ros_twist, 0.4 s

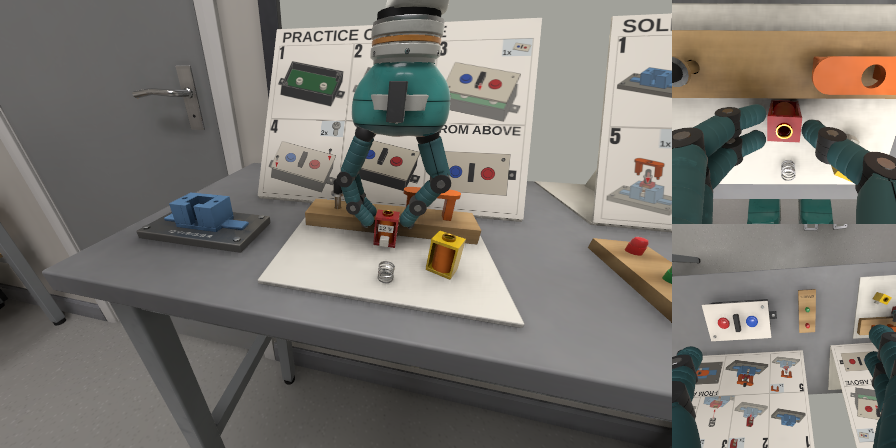R 402 -309 375, 0 0 -100, 0 100 0, 126, tips 0 -75 146, 12 74 147, -12 74 147. L 474 28 48, -1 0 -100, -4 -100 0, 28, tips 0 23 146, 12 -22 147, -12 -22 147. Base. Head 14 28. Camera 195 22 178, 86 21 -47, 24 -97 0

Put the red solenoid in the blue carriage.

right_twist: {linear: {x: 0.000, y: 0.000, z: 0.000}, angular: {x: 0.00, y: 0.00, z: 0.00}}
right_gripper: {position: 0.126}
right_thumb: {thumb_x: 0.000, thumb_y: 0.000, thumb_z: 0.000}
right_index: {index_x: 0.000, index_y: 0.000, index_z: 0.000}
right_middle: {middle_x: 0.000, middle_y: 0.000, middle_z: 0.000}
left_twist: {linear: {x: 0.000, y: 0.000, z: 0.000}, angular: {x: 0.00, y: 0.00, z: 0.00}}
left_gripper: {position: 0.008}
left_thumb: {thumb_x: 0.000, thumb_y: -0.011, thumb_z: -0.003}
left_index: {index_x: 0.000, index_y: 0.007, index_z: -0.001}
left_middle: {middle_x: 0.000, middle_y: 0.008, middle_z: -0.001}
cmd_vel: {linear: {x: 0.000, y: 0.000}, angular: {z: 0.000}}
head: {pan: 0.00, tilt: 0.00}
